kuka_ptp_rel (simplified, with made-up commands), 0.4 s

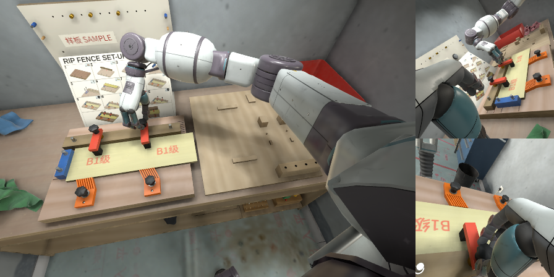R joints 83 28 -72 79 106 -87 -81, 678 -25 129, 0 0 -100, -63 78 0, 22, tips 21 38 152, 33 81 154, 9 79 153. L joints 84 77 -74 79 144 -74 -87, 636 511 242, 9 -33 -94, -22 91 -35, 119, tips 21 14 152, 30 -130 154, 6 -130 154. Torso joints 528. Base. Head -27 54. Camera 143 -34 654, 53 -27 -81, -46 -89 0

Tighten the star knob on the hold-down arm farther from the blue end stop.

R: PTP_REL {A1 -2.86, A2 7.35, A3 1.01, A4 11.05, A5 -7.66, A6 17.52, A7 28.89}
R: GRIP(6.5)
R: SET_thumb({thumb_x -0.2, thumb_y -1.6, thumb_z 0.5})
R: SET_index({index_x 0.2, index_y 1.6, index_z 0.7})
R: SET_middle({middle_x 0.1, middle_y 1.1, middle_z 0.2})
L: PTP_REL {A1 -0.05, A2 0.00, A3 -0.05, A4 0.14, A5 -0.06, A6 0.12, A7 0.08}
